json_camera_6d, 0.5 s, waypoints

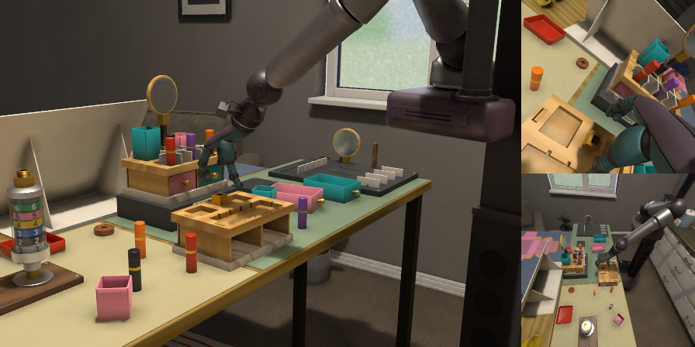R -87 14 1265, 2 98 22, -79 -12 60, 83, tips 15 -2 124, 23 96 125, 6 97 125, -10 40 66, -21 39 60. Base. Camera 452, 1 -97 -24
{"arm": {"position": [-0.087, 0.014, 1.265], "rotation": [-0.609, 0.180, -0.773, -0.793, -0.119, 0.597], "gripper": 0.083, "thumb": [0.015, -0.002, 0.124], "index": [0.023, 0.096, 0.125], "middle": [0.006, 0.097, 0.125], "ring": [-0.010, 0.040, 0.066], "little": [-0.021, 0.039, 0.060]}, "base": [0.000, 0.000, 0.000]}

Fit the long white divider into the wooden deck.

{"arm": {"position": [-0.048, -0.037, 1.353], "rotation": [-0.609, 0.182, -0.772, -0.793, -0.129, 0.595], "gripper": 0.051, "thumb": [0.015, 0.011, 0.124], "index": [0.023, 0.073, 0.125], "middle": [0.006, 0.074, 0.125], "ring": [-0.010, 0.040, 0.066], "little": [-0.021, 0.039, 0.060]}, "base": [0.000, 0.000, 0.000]}
